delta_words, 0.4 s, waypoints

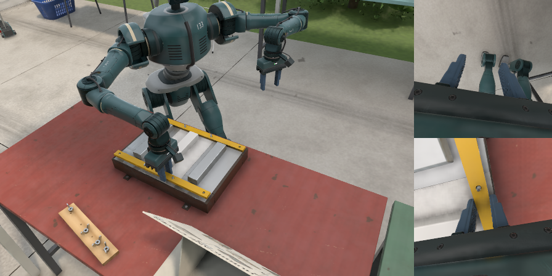R -175 769 695, 0 100 0, -53 0 -85, 24. L 223 698 1103, 0 100 -1, -90 0 -43, 57. Base. Camera 842, -3 66 75, 100 5 0

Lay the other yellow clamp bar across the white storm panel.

R down 5 tipaway 0 close 24 L right 0 B500500500
